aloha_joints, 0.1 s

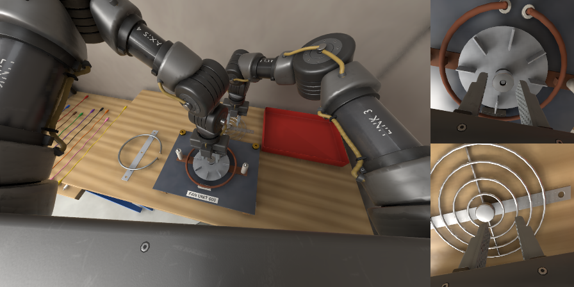R joints 98 -4 -122 59 -65 23 -14, 621 -58 60, 0 0 -100, -18 -98 0, 36. L joints 116 0 -114 123 -56 10 -162, 374 34 133, 0 0 -100, -21 -98 0, 40. Torso joints 748. Base. Head 3 55. Camera 123 5 583, 57 3 -82, 5 -100 0
[2.028, 0.002, -1.989, 2.151, -0.984, 0.171, -2.827, 0.37, 1.707, -0.061, -2.132, 1.033, -1.134, 0.399, -0.240, 0.32, 0.748, 0.000, 0.000, 0.000, 0.052, 0.962]

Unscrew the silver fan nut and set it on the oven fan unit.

[2.007, 0.001, -2.003, 2.150, -0.979, 0.144, -2.873, 0.37, 1.790, 0.101, -2.055, 1.302, -1.179, 0.332, -0.172, 0.32, 0.748, 0.000, 0.000, 0.000, 0.052, 0.961]
